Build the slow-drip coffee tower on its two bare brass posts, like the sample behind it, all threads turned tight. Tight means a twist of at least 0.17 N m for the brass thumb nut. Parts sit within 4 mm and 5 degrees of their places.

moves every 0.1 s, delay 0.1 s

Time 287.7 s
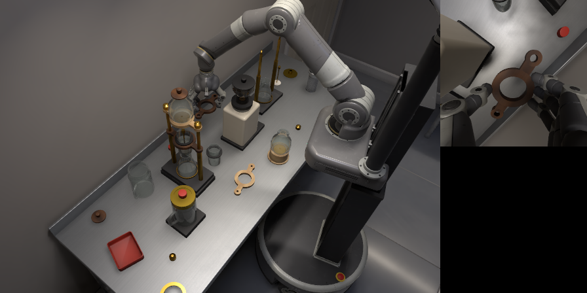C551 R485784549498600501400498502084t500445676i530543678m500551678r470543677e554653507

R521449524499503499500
R523451523500503499500
R525452522500503499500
R528453523500504499500
R531455523500504500500
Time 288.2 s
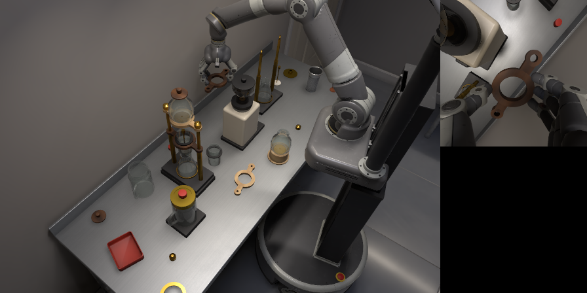C551 R498756562498600501400498508084t500445676i530543678m500551678r470543677e569641505

R534457522499503500500
R538461524499503499500
R540466527500503499500
R541472530500503499500
R543477533500503499500
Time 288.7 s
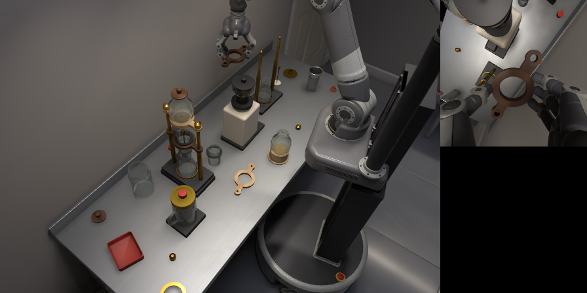C551 R519735575498600501401498514084t500445676i530543678m500551678r470543677e582634504

R543483536500503500500
R542488538500503500500
R539495538
R534501534500501499500
R524507524
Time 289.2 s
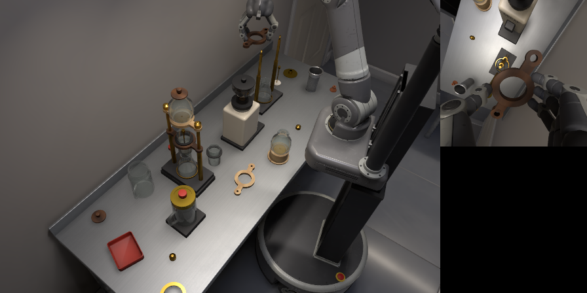C551 R542728596498600501402498519084t500445676i530543678m500551678r470543677e587636511

R514510514
R506509506
R501505502
R500502501
hold
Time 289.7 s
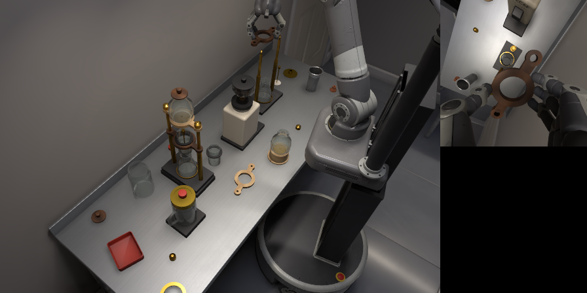C551 R547732602498600500402498519084t500445676i530543678m500551678r470543677e587637514

hold
hold
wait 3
R507500494
R514500489
R518499487
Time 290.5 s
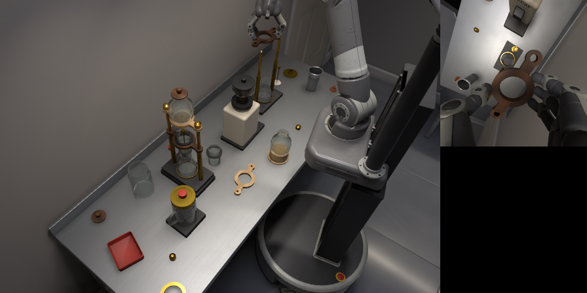C551 R550732599499600501402498519084t500445676i530543678m500551678r470543677e589635512

R516500489
R510503492499500499500
R506505496
R503510498
R501516499
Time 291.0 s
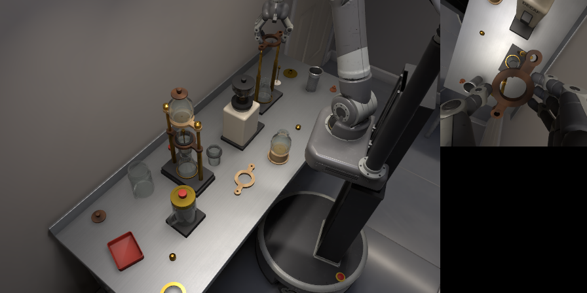C551 R556734596499600500402499519084t500445676i530543678m500551678r470543677e592633509

R500527500
R499537500e490507509
R500542500
R500543500
R500542499
